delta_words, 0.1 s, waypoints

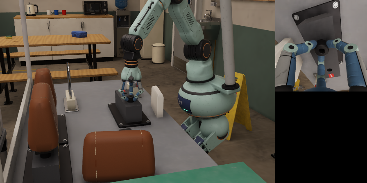R -27 457 1286, -1 100 1, -87 -1 49, 25, tips 0 -19 145, 18 11 145, -19 11 145. Base. Camera 566, 0 31 95, 100 -1 0

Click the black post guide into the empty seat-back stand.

R tipaway 0 close 14t500519490i477486486m526486485 B499500500
